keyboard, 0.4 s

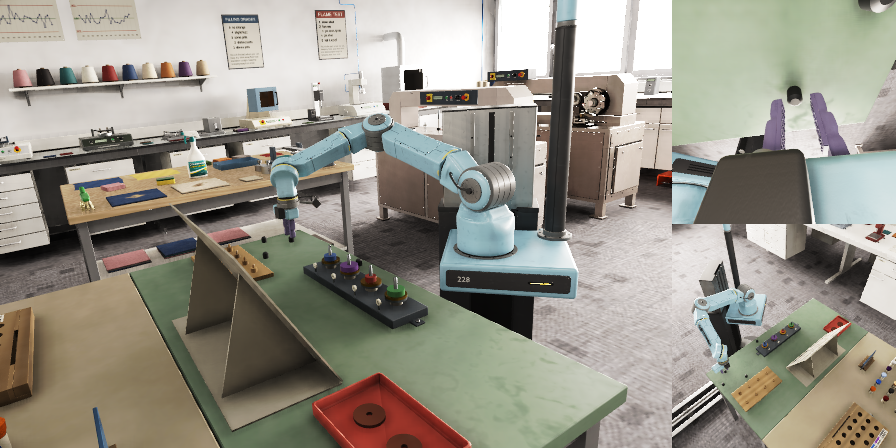R -177 449 1410, 1 100 0, -53 0 85, 27. Base. Camera 481, -2 29 96, 100 8 0

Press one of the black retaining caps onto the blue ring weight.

> a2 f13 w3
